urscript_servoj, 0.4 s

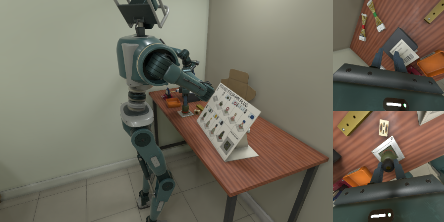R joints 55 -6 -86 87 -125 95 108, 322 121 88, 1 0 -100, -32 -95 0, 29. L joints 78 70 -91 115 -121 69 -13, 470 337 181, 39 10 -92, -82 -41 -39, 30. Torso joints 480. Base. Camera -174 -1050 674, 26 85 -46, 95 -31 -3
servoj([0.9643, -0.1004, -1.4943, 1.5136, -2.1884, 1.6592, 1.8855]) # right
rq_move(187) # right
servoj([1.3532, 1.2255, -1.5950, 2.0095, -2.1135, 1.2082, -0.2200]) # left
rq_move(185) # left
set_torso([0.480])
set_base([0.000, 0.000, 0.0000])

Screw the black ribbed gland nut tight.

servoj([0.8202, -0.1207, -1.3564, 1.5062, -2.3475, 1.7724, 2.6615]) # right
rq_move(159) # right
servoj([1.3559, 1.2252, -1.5936, 2.0094, -2.1104, 1.2110, -0.2218]) # left
set_torso([0.478])
